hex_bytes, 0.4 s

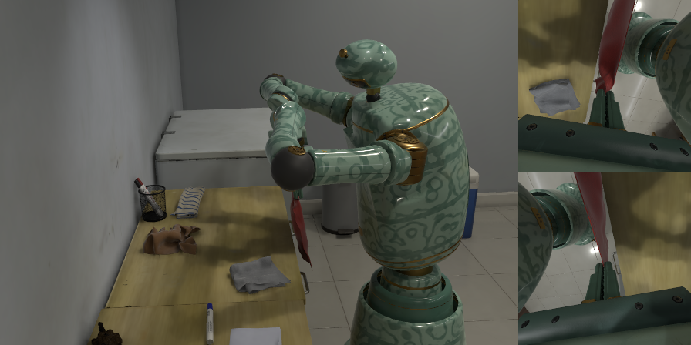R 84 549 1622, 12 99 1, -99 12 -3, 2. L 90 552 1414, 12 99 0, 99 -12 4, 2. Base. Camera 1482, -1 33 94, 100 3 0

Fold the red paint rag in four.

7FFA0587A7C37FE802FB08075F187A8398057FDFD9800800800
